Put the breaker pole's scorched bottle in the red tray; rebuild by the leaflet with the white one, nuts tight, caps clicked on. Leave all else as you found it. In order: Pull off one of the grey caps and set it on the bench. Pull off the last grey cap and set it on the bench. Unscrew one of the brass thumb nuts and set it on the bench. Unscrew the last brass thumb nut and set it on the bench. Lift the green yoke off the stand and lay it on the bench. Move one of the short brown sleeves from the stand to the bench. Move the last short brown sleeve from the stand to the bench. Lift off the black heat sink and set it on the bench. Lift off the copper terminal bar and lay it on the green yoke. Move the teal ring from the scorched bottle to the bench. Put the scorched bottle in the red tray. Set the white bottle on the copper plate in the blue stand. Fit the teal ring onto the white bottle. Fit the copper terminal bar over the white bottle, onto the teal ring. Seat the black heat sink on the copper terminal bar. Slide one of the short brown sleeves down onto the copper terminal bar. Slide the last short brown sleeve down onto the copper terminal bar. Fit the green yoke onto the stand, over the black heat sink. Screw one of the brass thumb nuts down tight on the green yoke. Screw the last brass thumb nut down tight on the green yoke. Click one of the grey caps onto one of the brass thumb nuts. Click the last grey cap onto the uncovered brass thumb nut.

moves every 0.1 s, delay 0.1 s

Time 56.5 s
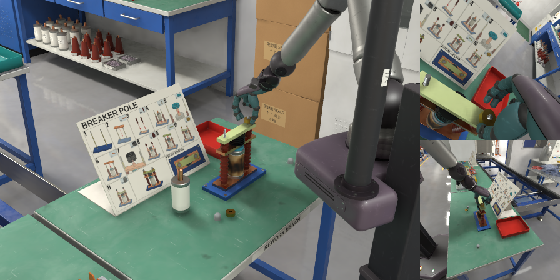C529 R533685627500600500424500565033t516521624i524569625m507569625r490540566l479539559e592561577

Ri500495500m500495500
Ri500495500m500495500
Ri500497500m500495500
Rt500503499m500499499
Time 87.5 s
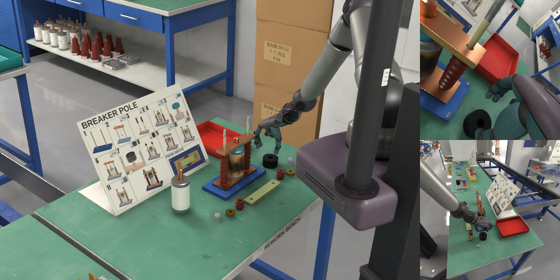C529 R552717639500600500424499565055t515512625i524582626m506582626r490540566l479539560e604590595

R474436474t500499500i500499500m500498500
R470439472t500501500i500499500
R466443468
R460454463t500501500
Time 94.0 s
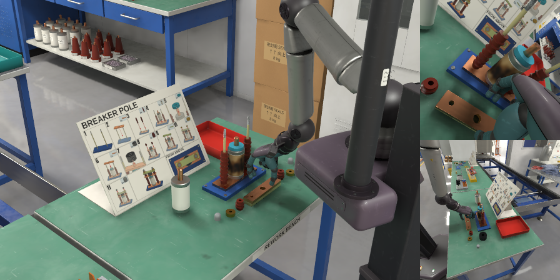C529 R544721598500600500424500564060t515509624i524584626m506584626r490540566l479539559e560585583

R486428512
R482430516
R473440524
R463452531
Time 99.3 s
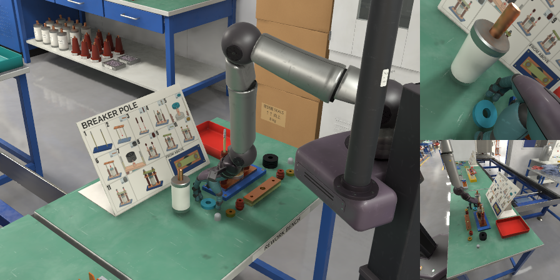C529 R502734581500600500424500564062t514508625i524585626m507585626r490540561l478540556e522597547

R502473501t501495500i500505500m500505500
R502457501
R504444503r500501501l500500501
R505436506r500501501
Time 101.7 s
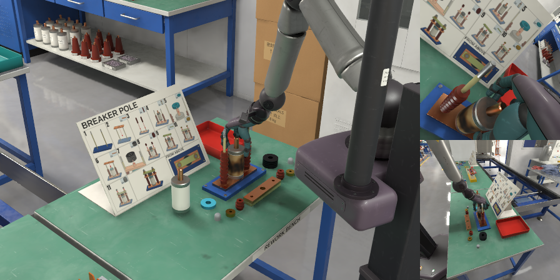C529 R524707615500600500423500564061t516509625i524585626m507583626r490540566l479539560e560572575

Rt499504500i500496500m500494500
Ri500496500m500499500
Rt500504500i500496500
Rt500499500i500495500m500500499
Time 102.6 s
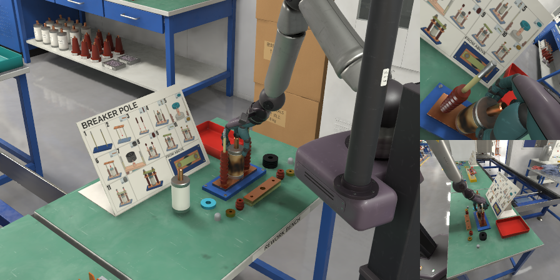C529 R524707615500600500423500564049t515515624i524579625m506579625r490540564l479539558e560572575

R493463506500501500500t502532492i498483497m500482495r500500497
R486453513500502500500r500500497l500500498
R477458528500504500500r500500497l500500498
R472473544500506500500
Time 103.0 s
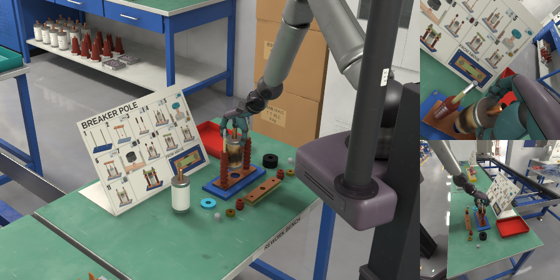C529 R522697617500600500424500565049t515515624i524578625m506578625r491540560l479540555e565566573

R475488559500507501500r500501497l500501498
R483498567500509501500
R493502570501509501500
R498504571501509501500t501532492r499501499l500501499
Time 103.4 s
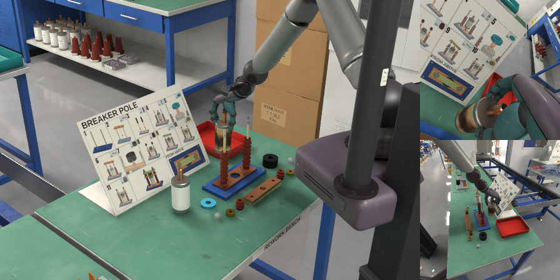C529 R514694636500600499430501571049t515515625i524578625m506578625r491541557l479540552e572570579

R501505569501508501500
R502505565501508500500
R503503553501506500500i499484497r500502499l500501499
R503501538501504500500
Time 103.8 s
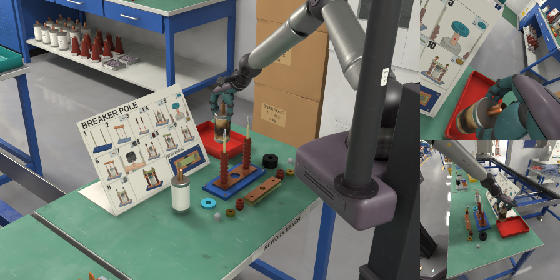C529 R514696658500600500437501578049t514515624i524578625m506579625r490541557l478541552e580584591

R502499520
R502498509
hold
hold
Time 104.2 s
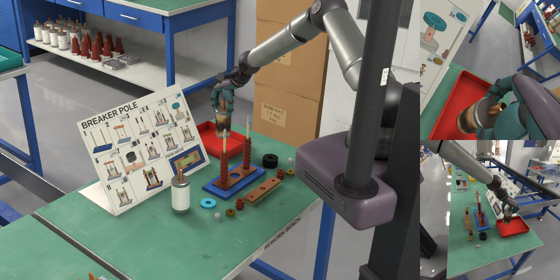C529 R514697666500600500439500579049t514515624i524578625m506579625r490543556l478542551e582591594

hold
R500503499
R500509499
R500521499
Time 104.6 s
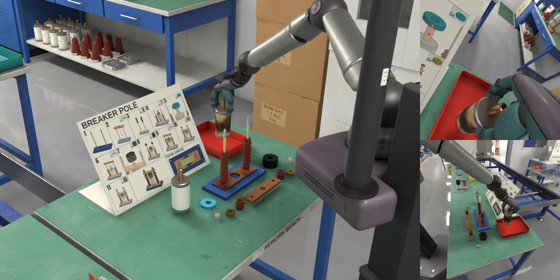C529 R514698666500600500439500579049t514515624i524578625m506579625r490543556l478542551e582591594

R500528499
R501528499
R501524499t502525495i498488498m500487497
R501515499t501509499i499496499m500495499
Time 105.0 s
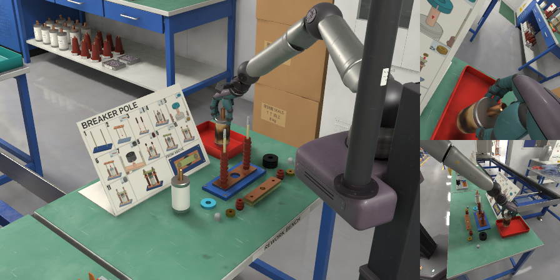C529 R514707666500600500439500579049t514515624i524578625m506579625r490543556l478542551e580597595

R501509499t500499500i500501500m500501500
Rt500497500i500503500m500503500
R501500499t500496500i500505500m500505500
Rt500488500i500513500m500513500r500498504l501498503
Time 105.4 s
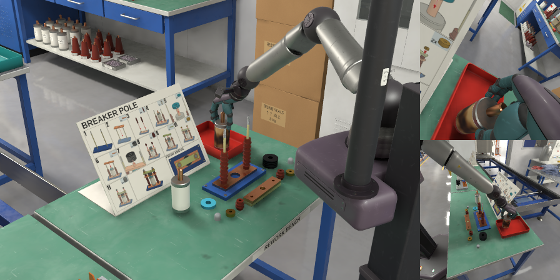C529 R514710666500600501439500579056t515511625i524581625m506582626r490543556l478542551e579600596

Rt500490500i500509500m500508500r500499504l500499503
Rt500495500r500498507l500499504
Rl500499502
R501495498t500501500r500500503l501498504
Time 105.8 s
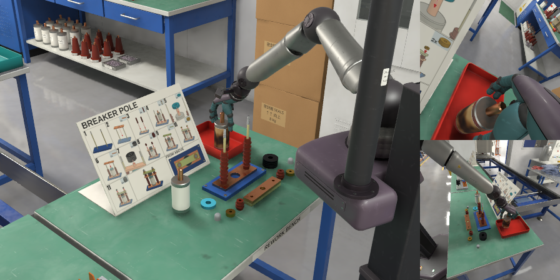C529 R514710666500600500439500579073t514502625i524590625m506590626r490541562l478541555e579600596

R501486496i499499500r500500502l501499504
R497475487t501501500r500500502l501499503e502479495
R492466472500499500500l500500502e495462486
R486463456500497500500r500500501e485451477
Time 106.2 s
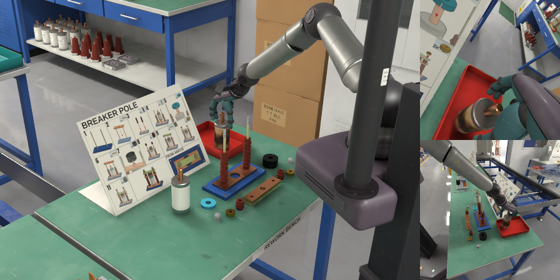C529 R514705664500600500439500579072t515503625i523590625m506590626r490540565l479539559e579597595

R481464443500496500500
R479470436500496500500
R478475432499496500500
R478481431499496500500
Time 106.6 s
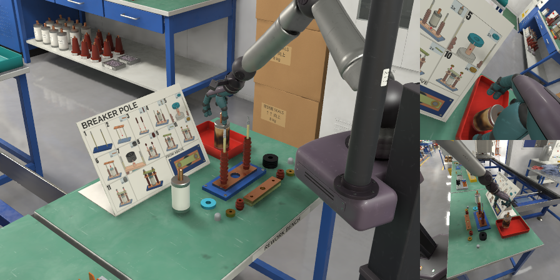C529 R507695646500600501436499576071t515504625i523590625m506590626r490541566l479539560e571580586

R478486430499495500500
R478492429500495500500
R478497429500495500500
R477501428500495500500
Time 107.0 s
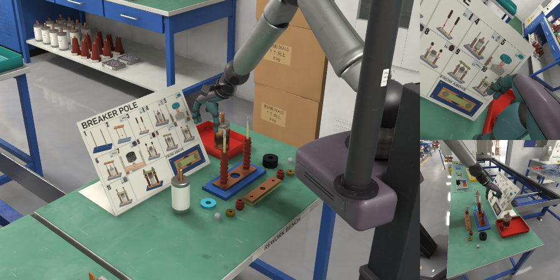C529 R498691621500600500431500572071t515504625i523590625m506590626r490541566l479539560e553567564

R477503429500495500500
R477504429500495500500
R477504429500496500500
R477504429500496500500
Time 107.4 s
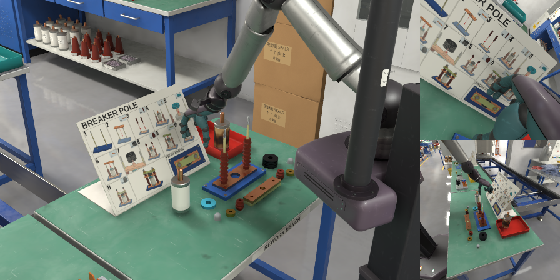C529 R491692601500600500428500569071t515504625i523590625m506590626r490541566l479539560e542565549

R478505430500496500500
R481504438500496500500
R485503452500497500500
R491502468
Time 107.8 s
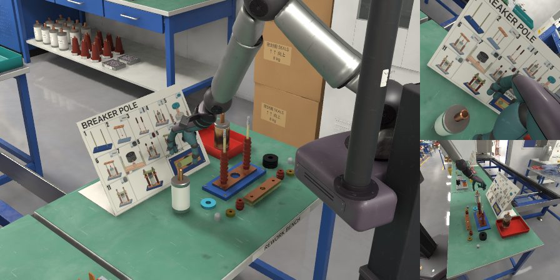C529 R483693579499600500425499566071t515504625i523590625m506590626r490541566l479539560e533566529

hold
R499500493500499500500
hold
hold
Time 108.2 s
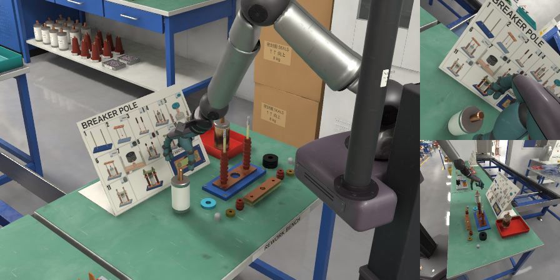C529 R481694573500600500424500565071t515504625i523590625m506590626r490541566l479539560e531566522

hold
R501507500
R502517500
R502529500
R501536500
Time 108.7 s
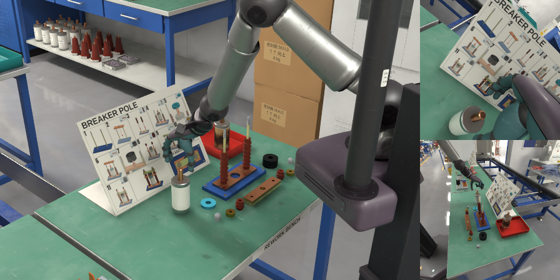C529 R481696573500600500424500564071t515504625i523590625m506590626r490541566l479539560e530568522

R501536500
R501532500t500504500i500495500m500495500e481531495
R502522500
R502514499i500495500m500495500
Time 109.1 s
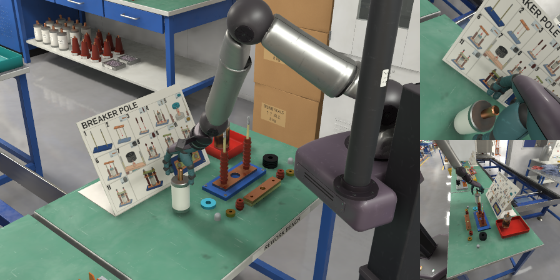C529 R481707573500600500424500565069t515504625i523588625m506589626r490541566l479539560e524578522

Rt500503500i500495500m500495500
Rt500503500i500495500m500495500
Rt500503500i500495500m500495500
Rt500503500i500495500m500495500
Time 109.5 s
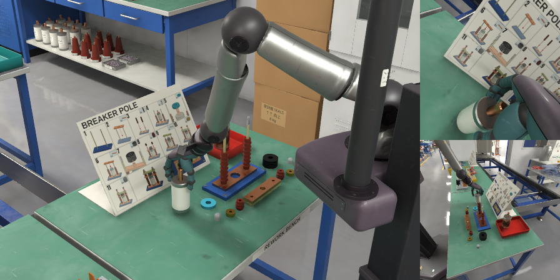C529 R481711573500600500424500564058t515509625i523581625m506582626r490541566l479539560e522581521

Rt500504500i501500500m500494500
Rt500504500i500501500m500498500
Rt500505500i500497500m500497499
Rt501516498i499490499m500491497r500500498l500500498
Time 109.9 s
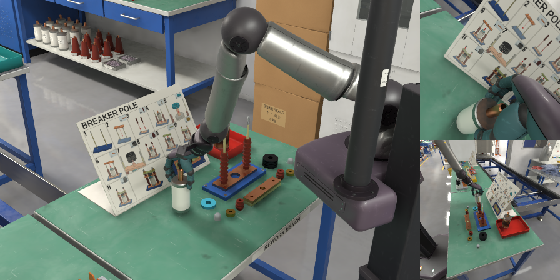C529 R481711573500600500424500564053t515511625i524580625m506578626r490541566l479539560e522581521

Rt502527494i499485497m499484495r500500497l501500497
Rt502531493i499485497m499483495
R502495501t502532492i499483497m500482495r500500497l501501497
R502487503m500482495r500500497
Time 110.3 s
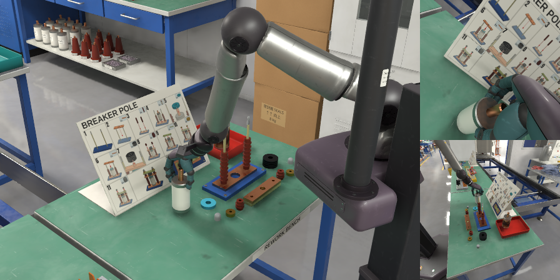C529 R481711573500600500424500564048t516514624i524577625m506577625r490540563l479539557e522581521

R507481514i498483497l500500498
R513477531r500500497l500500498
R521479549
R526485561r500501497l500501498
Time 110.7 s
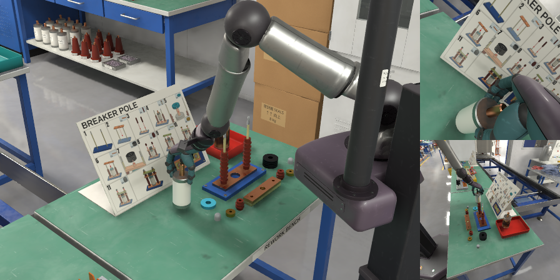C529 R483707577500600500423500564048t516514624i524576625m506577625r490540560l479540554e524578525

R528490566
R529493568500500500500
R530494568r499501499l500501499
R531494567e542501566
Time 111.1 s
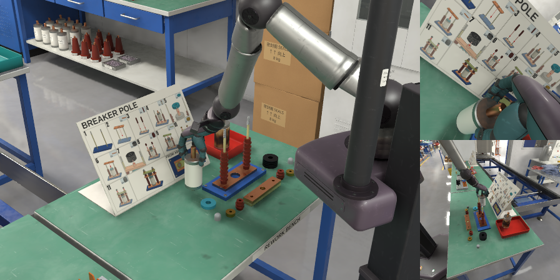C529 R491704597500600500424500564048t516513624i524576625m506577625r490541557l479541552e533574546

R538494561e545501559
R548494550r500501499e544498548
R558494530
R562495505
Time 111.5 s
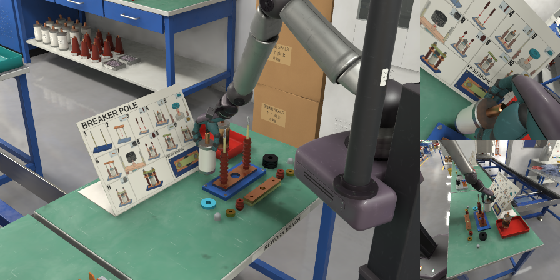C529 R503703618500600500424500564048t516514624i524576625m506577625r490542557l478542552e547574566

R557496486
R544497479
R528497483
R515498490
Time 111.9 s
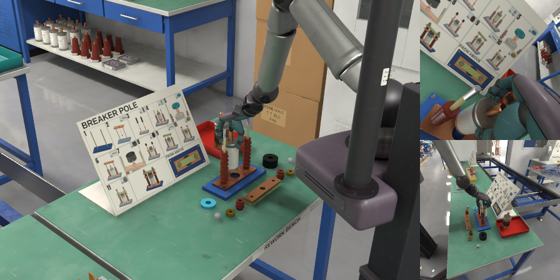C529 R521702617500600500424500564048t516513624i524576625m506577625r490543556l478542551e552570568

hold
hold
hold
hold
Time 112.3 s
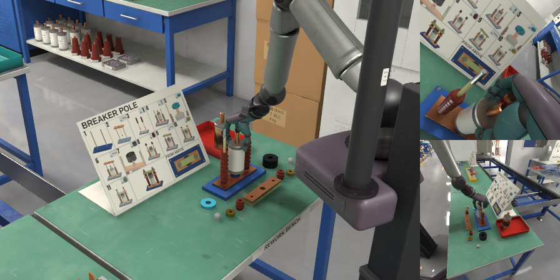C529 R524703615500600500424500564048t516513624i524576625m506577625r490543556l478542551e552569567

R500500499
R499502499
R499505498
R500507499
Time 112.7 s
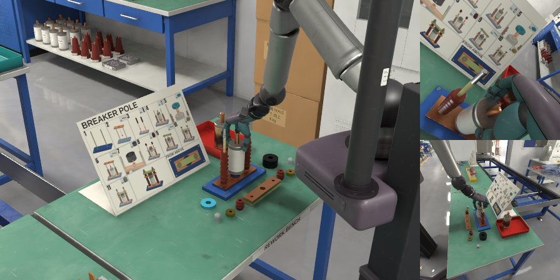C529 R524703615500600500424500564048t516513624i524576625m506577625r490543556l478542551e552570567

R501507499
R501507499t500525496i499488498m500487497
R501506499t500509499i499496499m500495499
R501504499t500499500i500501500m500501500
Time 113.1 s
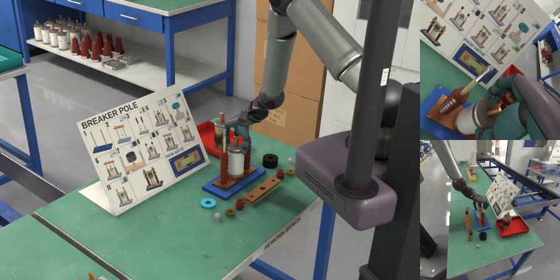C529 R524706615500600500424500565048t516513625i524576625m506577625r490543556l478542551e550572568

Rt501497500i500503500m500503500
Rt501496500i500505500m500505500
R501500499t500489499i500513499m500513499r500500503l500499502
Rt499492500i500511500m500510500r500499504l501498505
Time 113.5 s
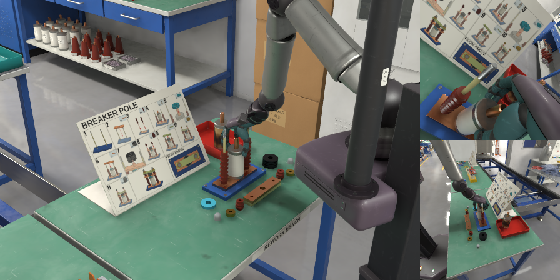C529 R524707615500600500424500565055t516510625i524580625m506580626r490543556l478542551e550573568

Rt499496500i500506500r500498507l500499504
Rm500501500
R502495499t500502500r500501503l500500502
R501488498r500500502
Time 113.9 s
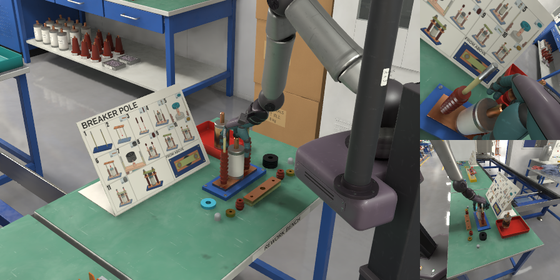C529 R523707615500600500424500564073t515503624i524590625m506590626r490541563l478540556e550574568

R498476494t500505500i500495500m500495500r500499503l501499503
R494462487t500505500
R488452478i500498500m500499500r500500501
R483447470t501514499i499494500m500494499r500500498l500500499
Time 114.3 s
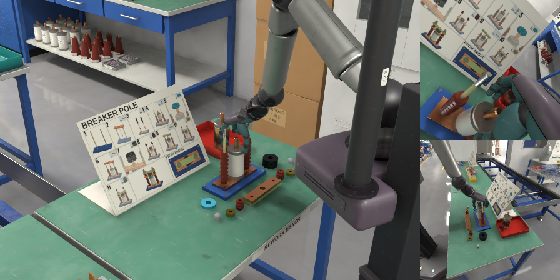C529 R523701613500600500424500565065t515507624i524586625m506586625r490540566l479539559e552568565

R477453461t500505500i500496500m500497499r500500499l501500500
R473464454t500498500i500501500m500499500r500500501l500500501e499471452
R471485451i500503500r500500501e481488452
R472510452e462507457
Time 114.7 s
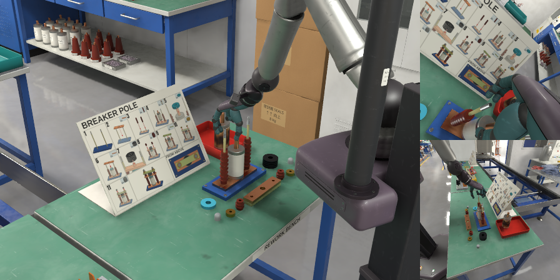C529 R516686602500600501424499564055t515513624i524582625m506583625r490540566l479539559e556555552

R475532457m500501500e449526465
R479548465e443540473
R484557472e444550479
R488562479e447557485
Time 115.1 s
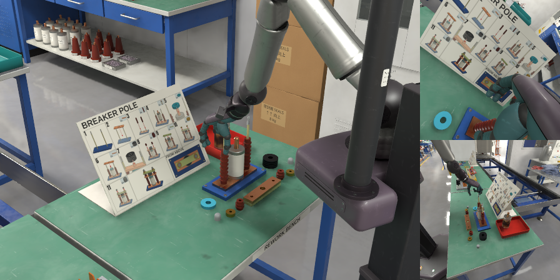C529 R506693588500600500424500564061t515509624i523585625m506585625r490540566l478539560e542560540

R492564484e453561490
R495564489e460563494
R497556492e469558496
R499544495e479545499
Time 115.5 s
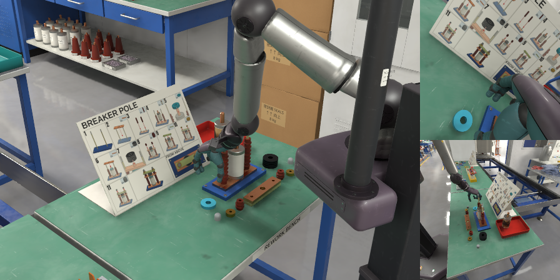C529 R502713582500600500424500565061t515509624i523585625m506585625r490540566l478539560e526579536

R500528497e488529501
Re494516501
R502505500
hold
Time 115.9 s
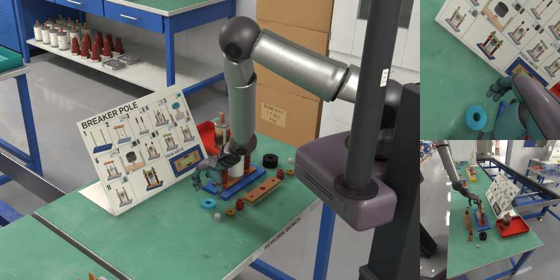C529 R502726581500600500424500564061t515509624i523585625m506585625r490540566l478539560e520591537

hold
hold
R501507500
R501515499
R501521499
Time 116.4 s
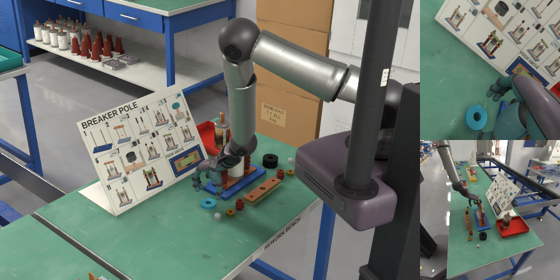C529 R502726581500600500424500565061t515509624i523585625m506585625r490540566l478539560e520592537

R501522499t500505500i500495500m500495500
R501518500
R501512500t500505500i500495500m500495500
Rt500504500i500495500m500495500
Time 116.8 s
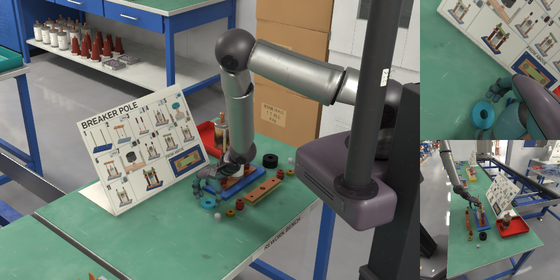C529 R502733581500600500424500564054t515512624i523581625m506581625r490540566l478539560e518599537

Rt500504500i500495500m500495500
R502500499t500504500i500495500m500495500
Rt500504500i500495500m500495500
Rt500499500i500495500m500495500
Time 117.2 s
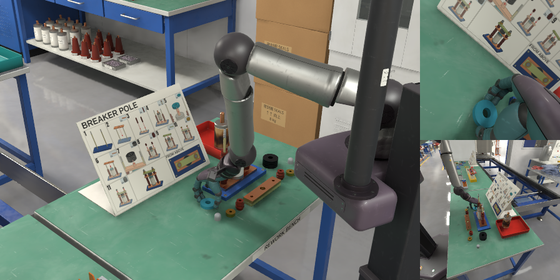C529 R502735581500600500424500565044t515517624i523575625m506575625r490540566l478539560e518600538

Rt500503500i500499500m500499500
Rt500510499i500498500m500498499r500500498l501500498
Rt501517497i499496499m500496498r500500497
Rt501517497i499493499m500494498r500500497l501500497
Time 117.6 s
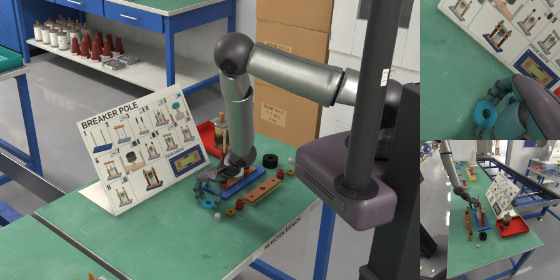C529 R502735581500600500424500565042t515517625i524574626m506573625r490540566l479539559e518600538

Rt501517497i499491498m500491498r500500497
R501495500t501515497i499490498r500500497l501500497
R501488500r500500497
R501474500t501516497r500500497l500500498
